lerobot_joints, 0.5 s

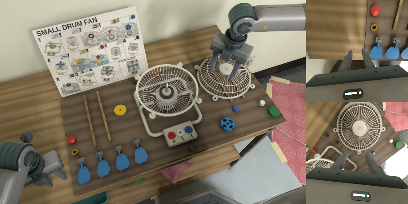R joints 101 37 -97 107 -81 87 123, 580 -165 150, 0 0 -100, -81 -58 0, 69. L joints 5 76 1 119 81 -103 38, 420 530 59, -1 0 -100, 17 -99 0, 38. Torso joints 637. Base. Camera 150 250 849, 49 -15 -86, -33 -94 -2
{"right_j1.pos": 101.2, "right_j2.pos": 36.7, "right_j3.pos": -96.6, "right_j4.pos": 106.6, "right_j5.pos": -81.5, "right_j6.pos": 87.4, "right_j7.pos": 123.4, "right_grip.pos": 54, "left_j1.pos": 5.2, "left_j2.pos": 75.8, "left_j3.pos": 1.4, "left_j4.pos": 118.6, "left_j5.pos": 80.5, "left_j6.pos": -102.9, "left_j7.pos": 37.7, "left_grip.pos": 30, "t1.pos": 636.8, "forward.pos": 0.0, "left.pos": 0.0, "turn_left.pos": 0.0}

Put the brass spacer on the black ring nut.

{"right_j1.pos": 101.3, "right_j2.pos": 36.8, "right_j3.pos": -96.5, "right_j4.pos": 106.7, "right_j5.pos": -81.4, "right_j6.pos": 87.4, "right_j7.pos": 123.5, "right_grip.pos": 54, "left_j1.pos": 33.7, "left_j2.pos": 64.2, "left_j3.pos": -20.8, "left_j4.pos": 111.3, "left_j5.pos": 74.5, "left_j6.pos": -111.5, "left_j7.pos": 40.4, "left_grip.pos": 30, "t1.pos": 636.8, "forward.pos": 0.0, "left.pos": -0.1, "turn_left.pos": 0.0}
